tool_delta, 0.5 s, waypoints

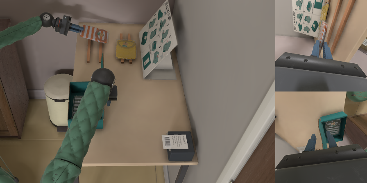R -60 1064 882, -2 97 26, -100 0 -9, 36. L -239 1224 1577, 96 27 -1, -27 96 0, 13. Camera 2097, 6 74 67, 100 -8 0

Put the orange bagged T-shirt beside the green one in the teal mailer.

R501500500 L621389451481507503487
